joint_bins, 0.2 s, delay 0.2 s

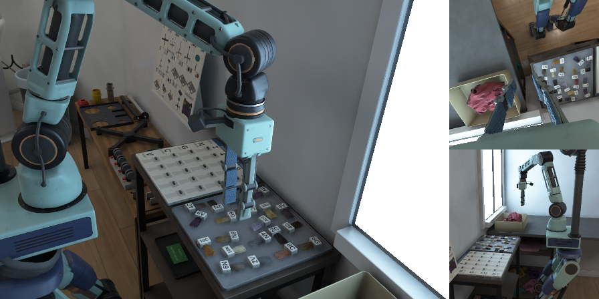R joints 18 15 -38 99 9 70 -56, 315 -343 307, -1 0 -100, 3 100 0, 44. Torso joints 361. Base. Camera -31 -864 760, 45 75 -48, 87 -49 5

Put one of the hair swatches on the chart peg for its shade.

120 141 136 133 136 111 141 82 128 128 128 128
